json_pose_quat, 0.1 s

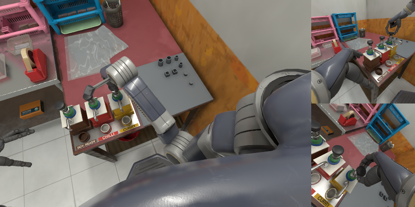R 479 18 219, 3 2 -100, 96 27 3, 30, tips 16 23 124, 25 68 125, 7 67 126, -10 43 56, -22 42 51. L 350 374 191, 4 -61 -79, -92 28 -26, 96, tips 15 12 123, 21 -106 124, 4 -106 125, -13 -107 122, -28 -104 102. Base. Head -22 64. Camera 90 -21 763, 41 -16 -90, -37 -93 0
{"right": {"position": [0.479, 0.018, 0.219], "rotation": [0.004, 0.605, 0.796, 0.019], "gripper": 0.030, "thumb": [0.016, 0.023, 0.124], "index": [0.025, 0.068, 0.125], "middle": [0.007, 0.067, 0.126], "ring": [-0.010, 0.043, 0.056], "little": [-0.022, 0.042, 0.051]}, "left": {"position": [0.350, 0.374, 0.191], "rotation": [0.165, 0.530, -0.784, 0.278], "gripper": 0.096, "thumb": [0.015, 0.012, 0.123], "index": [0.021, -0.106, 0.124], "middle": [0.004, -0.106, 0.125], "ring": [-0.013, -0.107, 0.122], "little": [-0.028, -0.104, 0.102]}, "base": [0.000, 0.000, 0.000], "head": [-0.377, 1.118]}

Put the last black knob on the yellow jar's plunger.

{"right": {"position": [0.479, 0.019, 0.217], "rotation": [0.005, 0.605, 0.796, 0.014], "gripper": 0.015, "thumb": [0.018, 0.046, 0.118], "index": [0.023, 0.055, 0.121], "middle": [0.006, 0.058, 0.123]}, "left": {"position": [0.349, 0.374, 0.192]}}
